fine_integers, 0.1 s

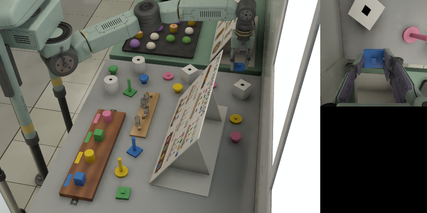R 863 255 85, 0 0 -100, -100 -8 0, 40. Base. Camera 847 -1058 1081, -17 70 -69, 98 21 -2
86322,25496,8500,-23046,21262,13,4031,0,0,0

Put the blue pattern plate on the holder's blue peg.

82689,24227,11900,-23017,21421,21,3364,-3,1,0
